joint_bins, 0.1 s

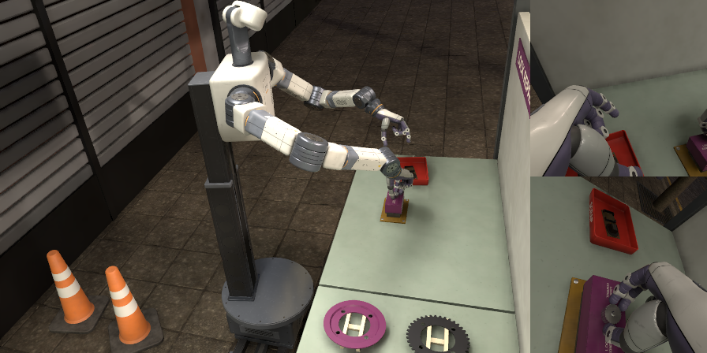R joints 82 46 -110 86 107 -30 -31, 589 -187 81, -1 1 -100, 53 85 0, 24, tips 15 27 124, 24 67 125, 6 66 125, -10 40 66, -22 39 59. L joints 40 29 -47 103 36 -53 57, 608 25 183, 10 -56 -82, -98 7 -17, 49, tips 15 -3 125, 15 -90 126, 6 -44 74, -10 -40 66, -22 -39 59. Torso joints 806. Base. Camera 463 -1702 1101, -19 84 -51, 98 15 -13

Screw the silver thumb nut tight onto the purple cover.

127 128 129 127 129 127 127 64 128 128 128 129 129 129 128 128 128 128 128 128 128 128 128 129 127 128 127 128 128 128 129 128 128 128 128 128 128 128 128 128 128 128 128 128 128 128 128 128 128 128
